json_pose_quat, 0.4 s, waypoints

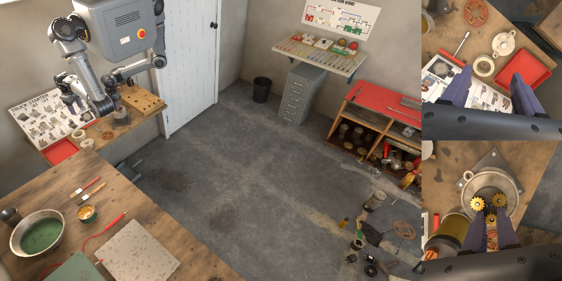R 262 16 139, 1 -1 -100, -89 -45 0, 19. L 249 265 277, 1 0 -100, -45 89 0, 60. Base. Camera -1149 679 1266, 45 -54 -72, -76 -65 1
{"right": {"position": [0.262, 0.016, 0.139], "rotation": [0.002, 0.852, -0.524, 0.005], "gripper": 0.019}, "left": {"position": [0.249, 0.265, 0.277], "rotation": [0.002, -0.232, 0.973, -0.002], "gripper": 0.060}, "base": [0.000, 0.000, 0.000]}

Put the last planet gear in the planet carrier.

{"right": {"position": [0.262, 0.016, 0.135], "rotation": [0.001, 0.852, -0.524, 0.003], "gripper": 0.000}}
